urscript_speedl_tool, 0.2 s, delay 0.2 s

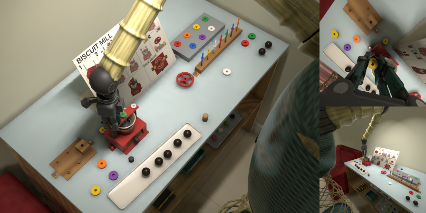R -164 1103 689, 0 100 -1, 18 1 98, 22. Base. Camera 2062, 0 83 56, 100 0 0

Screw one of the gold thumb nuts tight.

speedl(in_tool([0.000, 0.000, -0.002, 0.00, 0.00, 1.95]), a=5)
rq_move(218)
set_base([0.000, 0.000, 0.00])
